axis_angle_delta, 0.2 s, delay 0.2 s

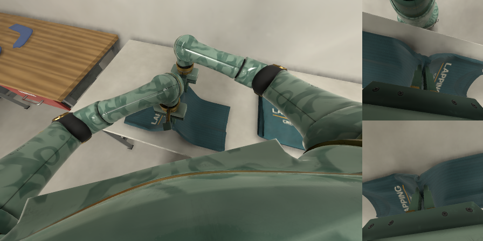R 510 -122 119, 0 0 -100, -49 -87 0, 7. L 350 -29 121, 0 0 -100, 49 87 0, 6. Base. Camera 114 -14 592, 43 -10 -90, -22 -97 0

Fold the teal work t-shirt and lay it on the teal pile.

right position: 0.1 0.0 4.3; rotation: 0.11 0.99 -0.07 0.5; gripper: 0.5
left position: 0.0 -0.1 4.3; rotation: 0.50 0.72 -0.49 0.2; gripper: 0.4
base: 0.0 0.0 0.0
